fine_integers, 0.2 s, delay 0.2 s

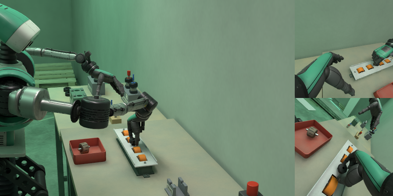R 503 -28 71, 0 -1 -100, -13 99 0, 27, tips 15 18 125, 15 76 125, 6 44 74, -10 40 66, -22 39 59. L 458 254 192, 0 -64 -77, -100 2 -2, 96, tips 15 12 123, 21 -105 124, 4 -106 126, -13 -107 122, -27 -101 104. Base. Camera 89 -1733 796, 25 92 -30, 96 -26 1
50329,-2766,7077,1997,-31317,77,2660,1480,1799,12451,1491,7559,12512,644,4358,7407,-1001,3983,6583,-2153,3902,5937,45770,25426,19236,17976,-18490,6649,9600,1503,1225,12299,2100,-10498,12447,379,-10581,12576,-1279,-10714,12177,-2734,-10100,10402,0,0,0

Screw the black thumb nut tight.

50248,-2598,6972,15554,-27261,-37,2720,1474,1752,12372,1484,7567,12513,644,4361,7421,-1003,3986,6598,-2047,3873,5911,45785,25454,19195,17966,-18482,6648,9600,1515,1230,12305,2092,-10516,12445,382,-10598,12574,-1274,-10727,12180,-2781,-10424,10267,3,-5,0
